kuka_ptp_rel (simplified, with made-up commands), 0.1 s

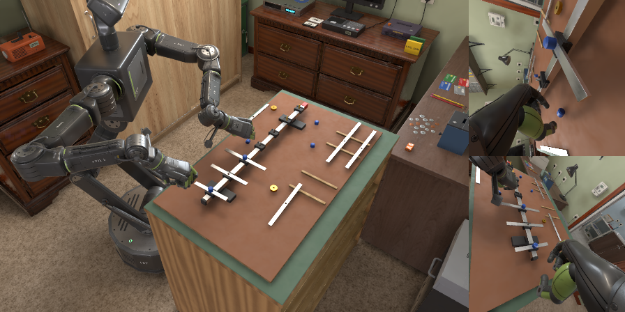R joints 88 107 -85 124 90 -56 4, 351 -420 1013, -1 0 -100, 97 26 0, 15, tips 18 26 107, 17 68 107, 6 43 74, -10 40 66, -21 39 60. L joints 84 -9 -104 75 39 -96 59, 527 -49 917, 17 62 -77, -96 26 0, 18, tips 15 -24 124, 15 -70 125, 7 -44 75, -10 -40 66, -22 -39 59. Torso joints 435. Base. Camera 646 -1194 1926, -11 71 -70, 99 12 -3

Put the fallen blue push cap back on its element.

R: PTP_REL {A1 -0.01, A2 0.01, A3 -0.03, A4 -0.05, A5 0.04, A6 0.03, A7 -0.08}
R: GRIP(15.2)
L: PTP_REL {A1 0.01, A2 -0.19, A3 -0.03, A4 -0.32, A5 0.16, A6 -0.11, A7 -0.22}
L: GRIP(17.8)
